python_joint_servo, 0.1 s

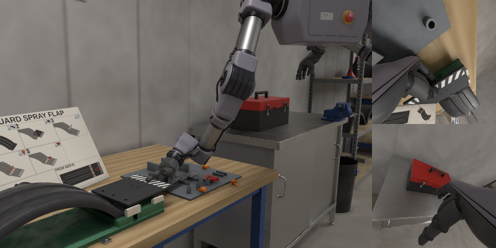R joints 8 51 127 -137 87 -152, 428 -294 360, 0 0 -100, 100 0 0, 96, tips 15 -12 123, 26 105 124, 5 106 125, -16 106 122, -40 102 103. L joints -33 24 67 -23 -75 -36, -41 631 49, -55 83 10, 4 -10 99, 0, tips 14 -37 124, 21 -50 125, 5 -51 123, -12 -43 56, -28 -40 51. Torso joints 677. Base. Camera -1036 833 409, 94 -30 -17, -31 -95 0
right.servo_j([0.145, 0.896, 2.224, -2.386, 1.523, -2.646])
right.gripper.move(0.096)
right.move_thumb(0.015, -0.012, 0.123)
right.move_index(0.026, 0.105, 0.124)
right.move_middle(0.005, 0.106, 0.125)
right.move_ring(-0.016, 0.106, 0.122)
right.move_little(-0.040, 0.102, 0.103)
left.servo_j([-0.577, 0.426, 1.177, -0.395, -1.316, -0.620])
left.gripper.move(0.000)
left.move_thumb(0.014, -0.037, 0.124)
left.move_index(0.021, -0.050, 0.125)
left.move_middle(0.005, -0.051, 0.123)
left.move_ring(-0.012, -0.043, 0.056)
left.move_little(-0.028, -0.040, 0.051)
torso.move(0.677)
base.move(0.000, 0.000, 0.000)

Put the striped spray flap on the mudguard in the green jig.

left.servo_j([-0.661, 0.481, 1.295, -0.238, -1.225, -0.642])
left.move_thumb(0.020, -0.071, 0.105)
left.move_index(0.020, -0.034, 0.117)
left.move_middle(0.005, -0.043, 0.119)
